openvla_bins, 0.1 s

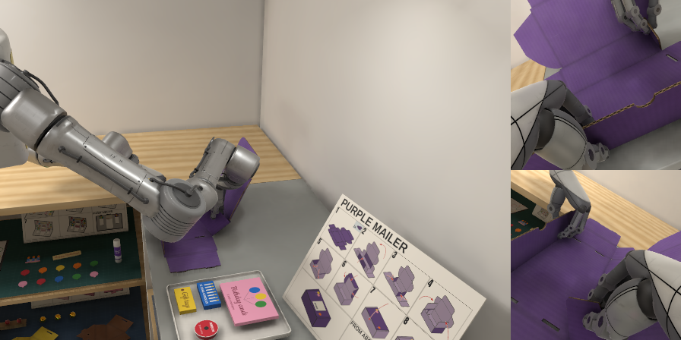R -126 128 1477, -19 92 35, -37 -39 84, 0, tips 17 43 134, 25 59 136, 7 54 135, -12 52 131. L -321 116 1599, 3 96 28, -94 13 -33, 0, tips 17 -41 133, 22 -53 133, 5 -55 132, -12 -57 130. Base. Camera 817, 3 -90 -43

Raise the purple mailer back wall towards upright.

124 132 128 127 128 130 0 127 127 128 128 128 128 128 128 128 128 128 128 128 128 128 128 128 128 0 128 128 128 128 128 128 128 128 128 128 128 128 128 128 128
